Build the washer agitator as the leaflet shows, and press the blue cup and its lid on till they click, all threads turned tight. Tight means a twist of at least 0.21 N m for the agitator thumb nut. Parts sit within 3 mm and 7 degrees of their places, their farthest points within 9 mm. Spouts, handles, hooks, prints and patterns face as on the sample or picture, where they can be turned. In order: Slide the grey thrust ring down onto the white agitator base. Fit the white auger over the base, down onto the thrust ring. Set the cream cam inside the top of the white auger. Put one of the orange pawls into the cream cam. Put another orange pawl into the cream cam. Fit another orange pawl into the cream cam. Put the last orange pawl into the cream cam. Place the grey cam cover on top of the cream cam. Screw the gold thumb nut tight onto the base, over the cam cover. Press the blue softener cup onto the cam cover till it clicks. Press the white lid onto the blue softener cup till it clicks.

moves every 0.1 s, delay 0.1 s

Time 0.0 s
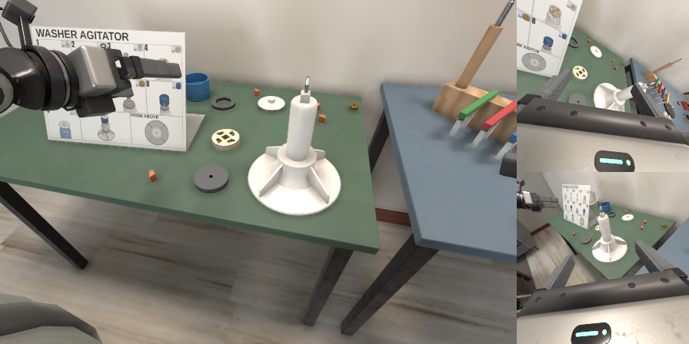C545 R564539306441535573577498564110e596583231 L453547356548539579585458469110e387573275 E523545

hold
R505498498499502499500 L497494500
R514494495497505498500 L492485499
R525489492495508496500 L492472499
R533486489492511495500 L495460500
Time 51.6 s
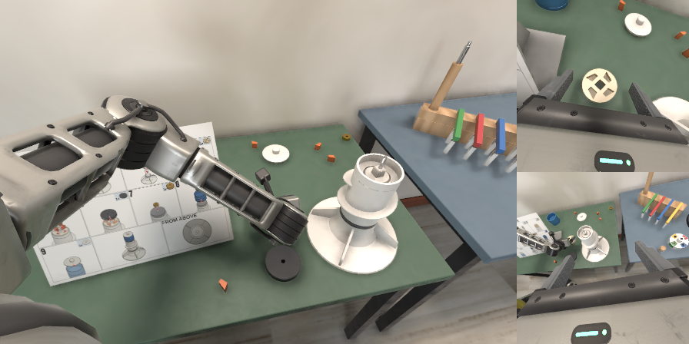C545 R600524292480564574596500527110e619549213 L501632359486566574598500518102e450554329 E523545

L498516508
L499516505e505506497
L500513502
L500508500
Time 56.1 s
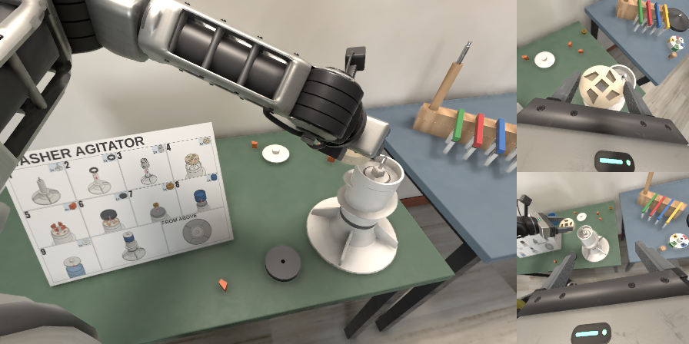C545 R600524292480565574596500527110e619549212 L542571345548566557577500436077e447513331 E523545

L533500501e531502497
L530505500e528506497
L525511500e524508497
L514516500
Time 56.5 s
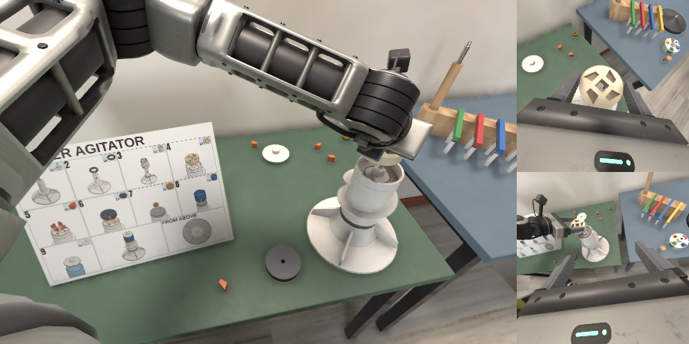C545 R600524292480565574596500527110e619548213 L556572345548567557577500436077e461514330 E523545

L504519500
L500516500
L499511500
L500507500
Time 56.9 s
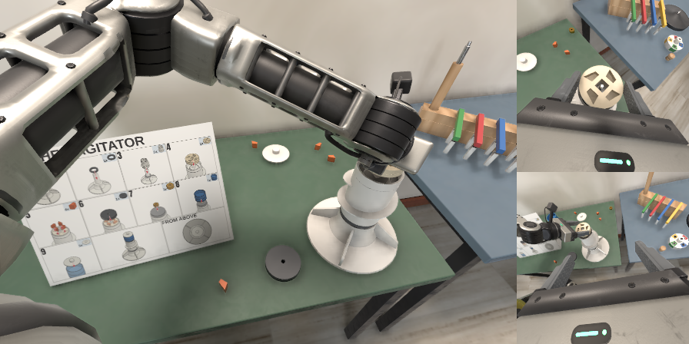C545 R600524292480565574596500527110e619549212 L558579345548566557577500436077e465519330 E523545

L500507500
L500507500
L500507500
L500507500
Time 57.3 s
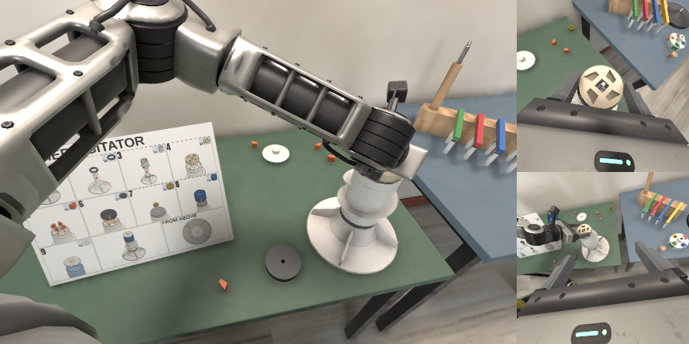C545 R600524292480565574596500527110e619549212 L558582345548566557577500436077e466521330 E523545

L500507499
hold
L500501500
hold
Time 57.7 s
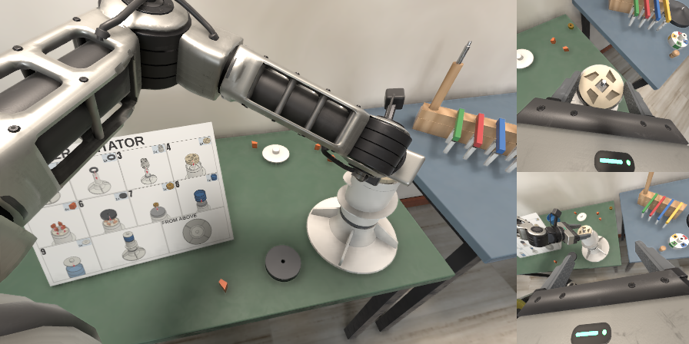C545 R600524292480565574596500527110e619549212 L558585345548566557577500436077e466523330 E523545

hold
L500500500500500500514
hold
hold
hold
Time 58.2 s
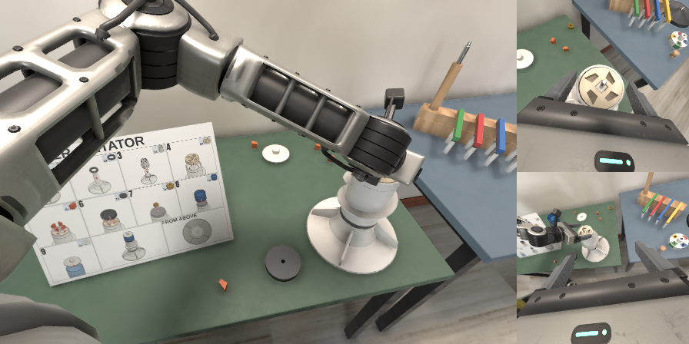C545 R600524292480564574596500527110e619549212 L558585345548566557577500436091e466523330 E523545

L499499499
L495492495
L491485490500499500496e494487500
L487484487e492485500
L484488485498499502493e491487500
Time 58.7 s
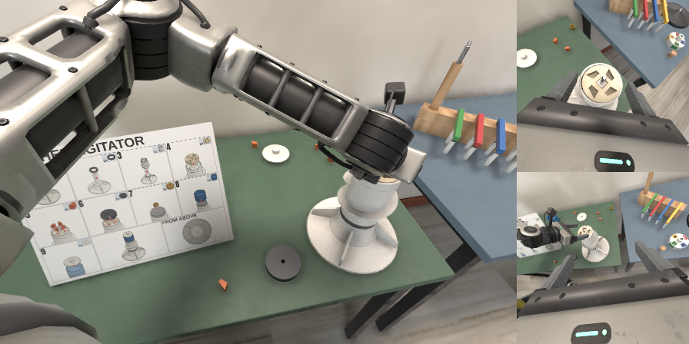C545 R600524292480564574596500527110e619548213 L555580342548566558577500436087e465520330 E523545

L474499482494497504500e488492501
L463510478491494506494e482495503
L453519475489493508500
L447524474488493509494
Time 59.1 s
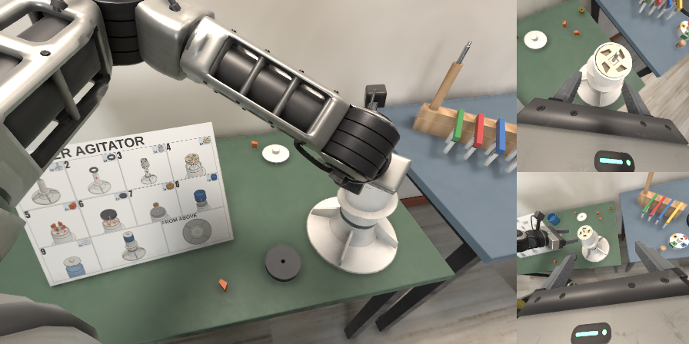C545 R600524292480564574596500527110e619549213 L542581333540575553581499441073e459516331 E523545

L445529474487492509500
L445531474486492509495e473510503
L446533476486492508500e473511501
L447534477486492508494e471515500
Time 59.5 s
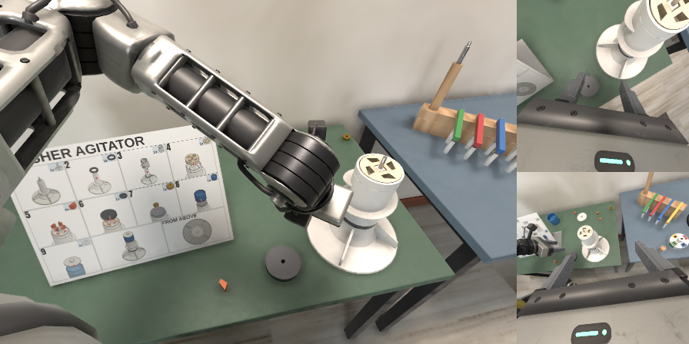C545 R600524292480564574596500527110e619549212 L518594322524588541587500450062e447520332 E523545

L447536478485492508500e469518498
L449537480485492507493e466519496
L451540482485492506500e465520495
L453541484486492506493e466519492
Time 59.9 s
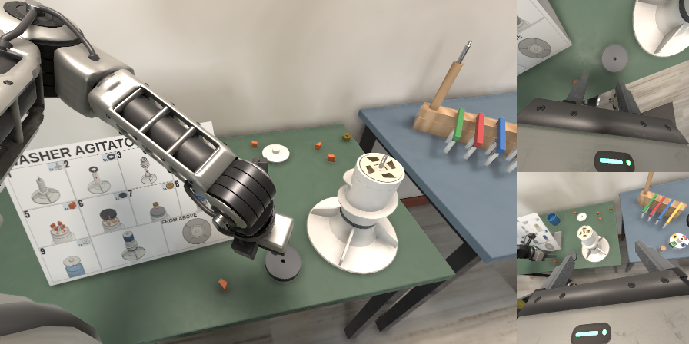C545 R600524292480564574596500527110e619548213 L495610313509597522592500461049e433527332 E523545

L459540487487493505500e468521490
L467537490488494504495e473525488
L479530494491495503500e483521491
L489522497494497502500e494512496
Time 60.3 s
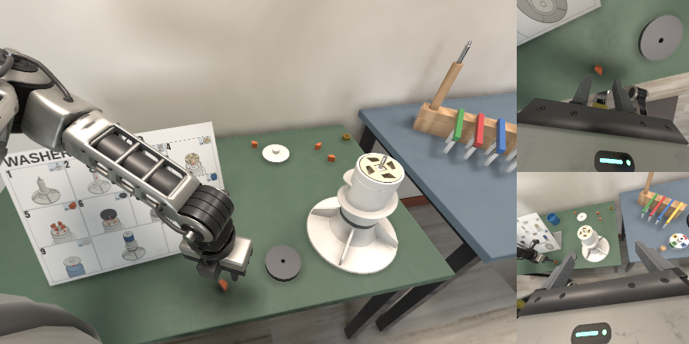C545 R600524292480564574596500527110e619549213 L478627308501600504596500471037e419537328 E523545

L496512499
hold
L500500500
hold
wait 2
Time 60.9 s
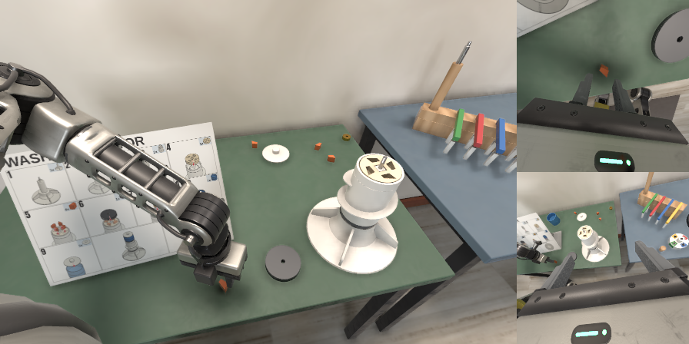C545 R600524292480565574596500527110e619549212 L476632308500600500596500473037e417540327 E523545

hold
L501499500
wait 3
L500507500
L500514500
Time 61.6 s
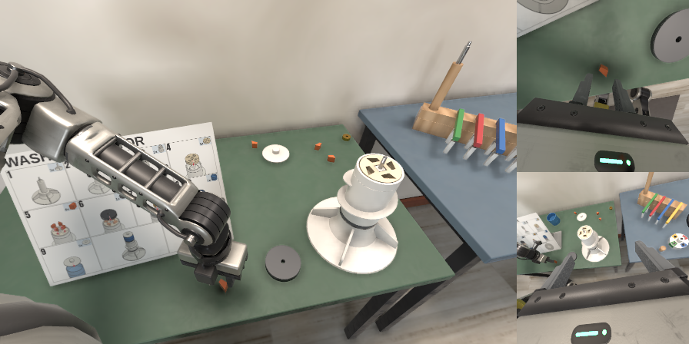C545 R600524292480564574596500527110e619549212 L476631308500600500596500473037e417540327 E523545

L499517500
L499517501
L500515501
L500512500
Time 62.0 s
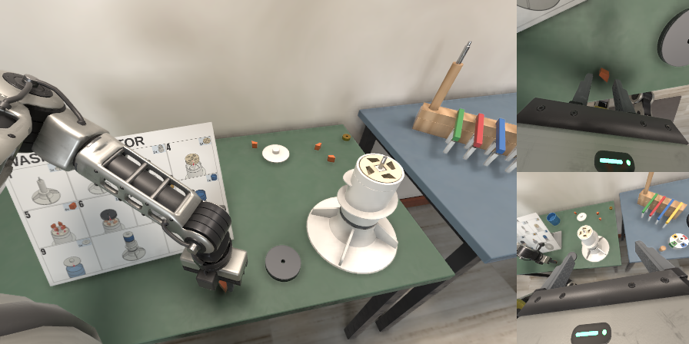C545 R600524292480565574596500527110e619549212 L476638308500600500596500473037e419544327 E523545

L500507500
hold
hold
L500500500500500500477
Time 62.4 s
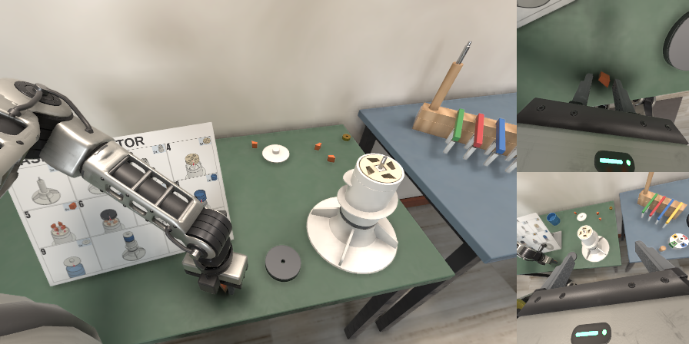C545 R600524292480564574596500527110e619549212 L476642308500600500596500473037e420546327 E523545

hold
hold
hold
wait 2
L501490500500499500500
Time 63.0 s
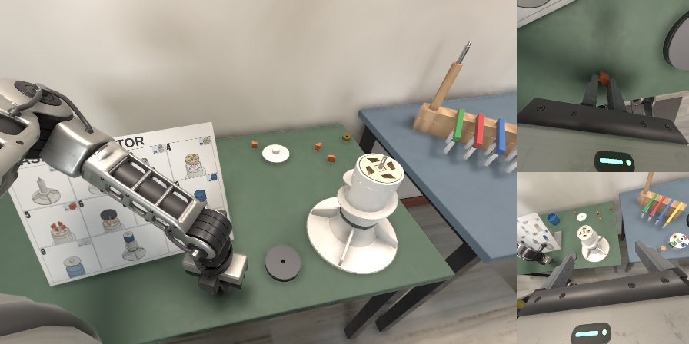C545 R600524292480564574596500527110e619549212 L476642308500600500596500473018e420546327 E523545

L503478501500498500500e497486502
L508468502500495500500e499483503
L514461502499492500500e502481504
L520455504499490500500e507478506
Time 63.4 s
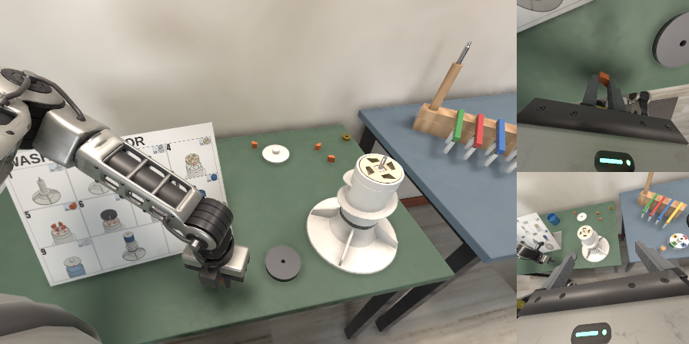C545 R600524292480564574596500527110e619549212 L478633308500600501597500477018e419542327 E523545

L525451506500489500500
L529450507500489501500
L532451508500489500500
L534454509500488500500
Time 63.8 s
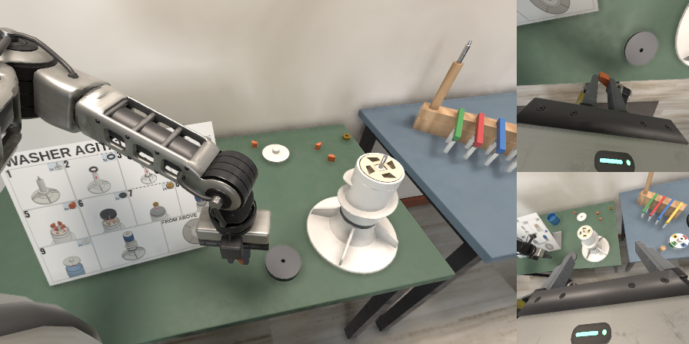C545 R600524292480565574596500527110e619548213 L489611311500600500600500493018e424532330 E523545

L537456511500488500500e529477506
L540459513500489500500e535477504
L543463514500489500500
L546468516500488500500
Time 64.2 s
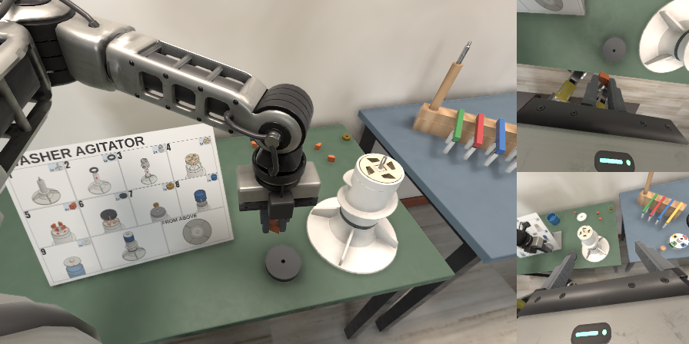C545 R600524292480564574596500527110e619548213 L505592315500600500599500511018e437522332 E523545

L548472518500488499500
L550479520500488499500
L552486522501488500500
L553493523501489500500
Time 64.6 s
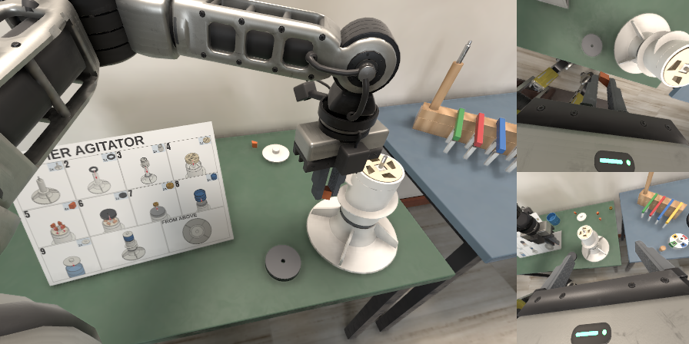C545 R600524292480565574596500527110e619548213 L526579323500600499596500529018e455517331 E523545

L553498523501489499500
L548502522501490499500
L540505520501491499500
L530506516501493499500
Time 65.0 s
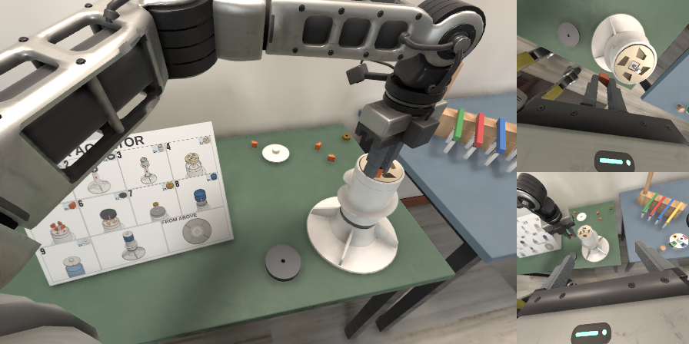C545 R600524292480565574596500527110e619548213 L549577332499600499590501544018e478519325 E523545

L521504511501496500500
L510503507501498500500
L503502503
hold
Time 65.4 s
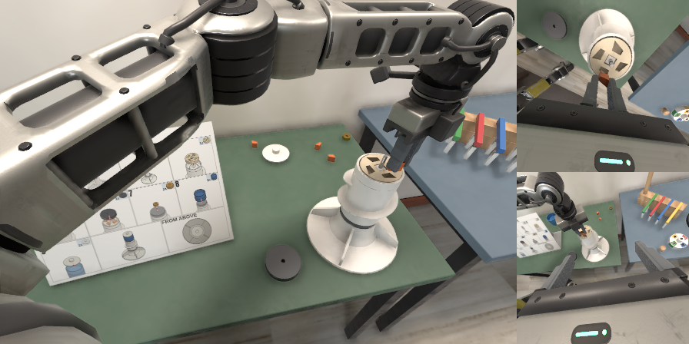C545 R600524292480565574596500527110e619548213 L559579336500600500586501551018e489522318 E523545

hold
hold
hold
L499505500500501500500
L499509499500502500500
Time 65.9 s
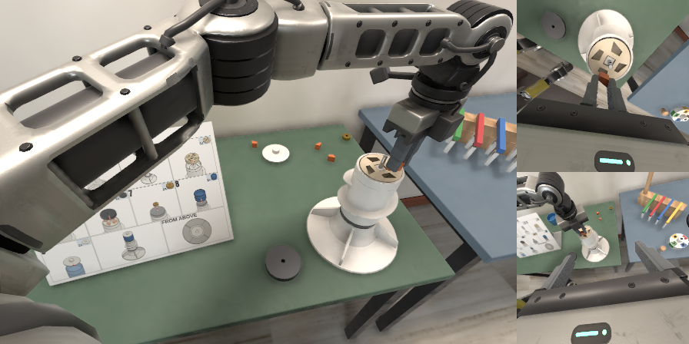C545 R600524292480564574596500527110e619548213 L559579337500600500586500551018e489522318 E523545

L499510500
L499508500
L499508500
L500507500
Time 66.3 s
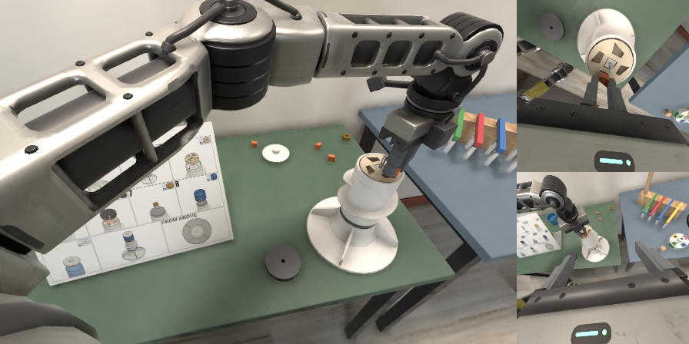C545 R600524292480565574596500527110e619548213 L559583336500600500587500549018e489524319 E523545

L500507500
L500506500
L500504500
hold
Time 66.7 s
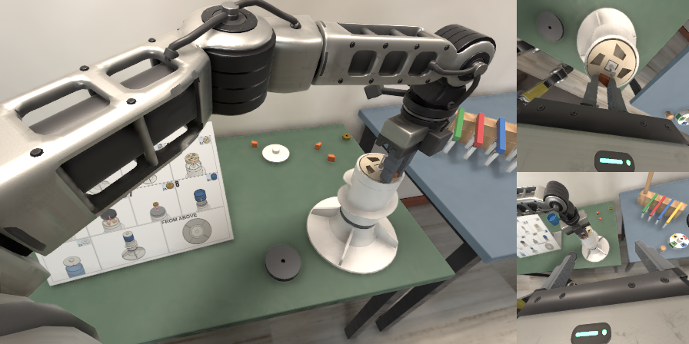C545 R600524292480564574596500527110e619548213 L559586336500600500587500549018e489525319 E523545

hold
L500501500500500500510
L500501500500500500507
hold
hold
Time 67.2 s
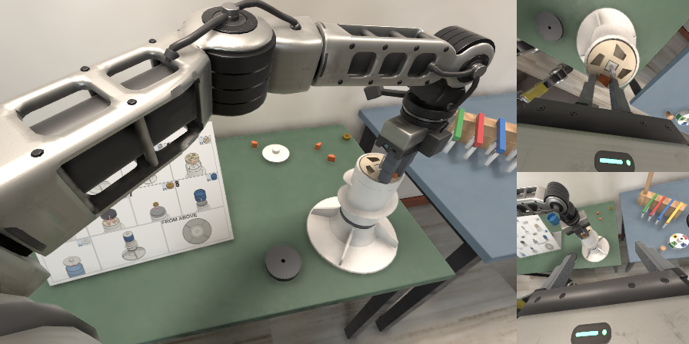C545 R600524292480564574596500527110e619548213 L559586336500600500587500549025e489525319 E523545

L500495500
L500486500
L500479499
L500477498
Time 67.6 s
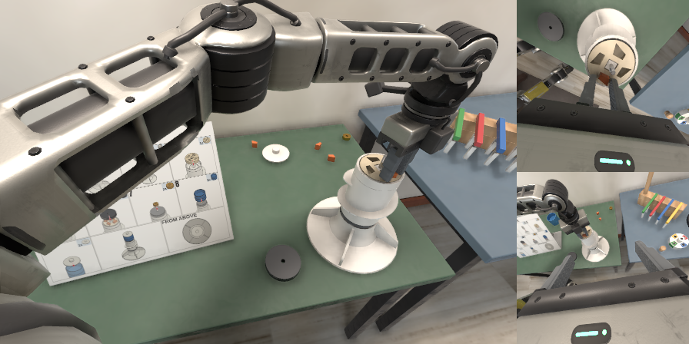C545 R600524292480565574596500527110e619548213 L558583336500600500587500549025e489524319 E523545

L496476491
L491474480
L487476472
L486480468
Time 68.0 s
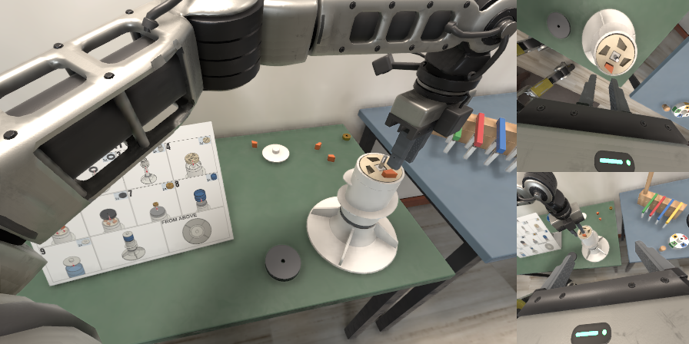C545 R600524292480564574596500527110e619548213 L557572332500600500587500549025e485517320 E523545

L488485470
L490490477
L494495486
L498498494
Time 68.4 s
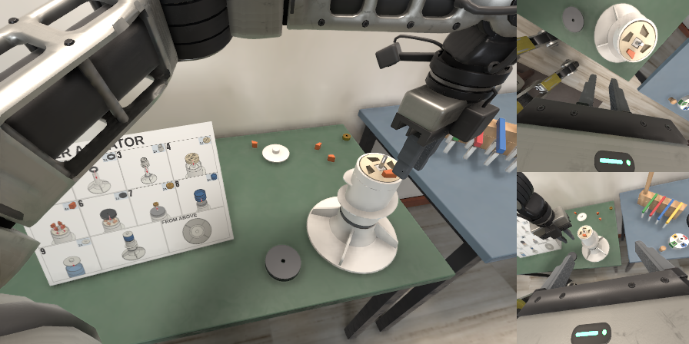C545 R600524292480564574596500527110e619548213 L551565320500600501587499549025e479512323 E523545

hold
hold
hold
B499500495
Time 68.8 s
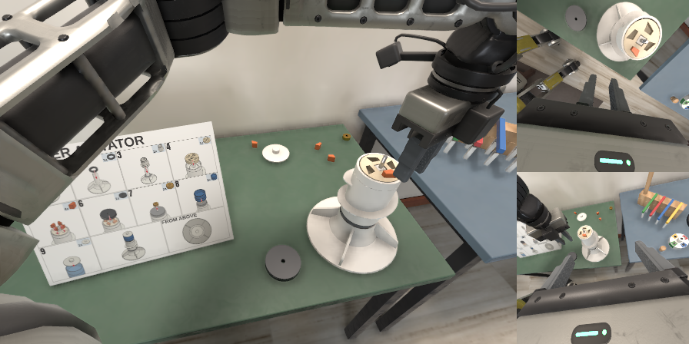C545 R600524292480565574596500527110e619548213 L550565318500600500587500550025e479511323 E523545

B499500486
B500500476
R501500499 B500500467
B500500458
